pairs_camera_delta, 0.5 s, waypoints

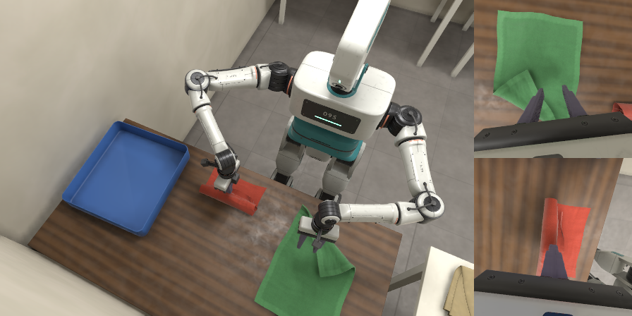R -33 131 1407, 2 48 88, 43 -79 43, 0. L 260 327 1261, -10 61 78, -96 -25 8, 48. Base. Camera 1371, -2 -48 -87

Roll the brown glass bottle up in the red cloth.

R: position x=-24 y=+39 z=-32 rotation rx=+0.0 ry=+0.2 rz=-0.1 | L: position x=+45 y=+41 z=-18 rotation rx=+6.7 ry=-6.4 rz=-18.5 | base forward=+0 left=+0 turn_left=+0.0
